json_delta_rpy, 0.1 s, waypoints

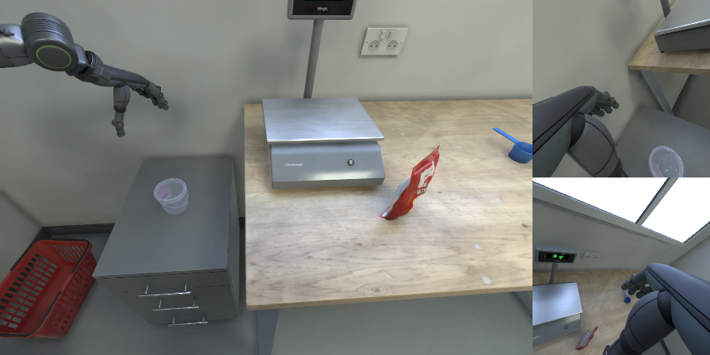R 706 76 960, 0 0 -100, 100 0 0, 114, tips 18 -13 147, 25 124 148, 5 125 149, -15 125 145, -33 123 122. L 518 623 390, 0 0 -100, -97 -26 0, 114, tips 18 22 142, 25 -133 143, 4 -134 144, -15 -134 140, -33 -129 118. Camera 293 -16 756, 54 45 -71, 66 -75 2

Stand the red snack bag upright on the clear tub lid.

{"right": {"position": {"x": -0.4, "y": -0.6, "z": 0.7}, "rotation": {"roll": 0.1, "pitch": -0.1, "yaw": 0.0}}, "left": {"position": {"x": 2.5, "y": -8.0, "z": 2.2}, "rotation": {"roll": 0.2, "pitch": 0.1, "yaw": 0.1}, "thumb": {"thumb_x": -0.2, "thumb_y": 0.1, "thumb_z": 0.0}, "index": {"index_x": -0.1, "index_y": -0.2, "index_z": -0.1}, "middle": {"middle_x": 0.1, "middle_y": 0.6, "middle_z": -0.2}, "ring": {"ring_x": 0.1, "ring_y": -0.1, "ring_z": -0.1}, "little": {"little_x": -0.6, "little_y": -2.2, "little_z": -1.8}}}
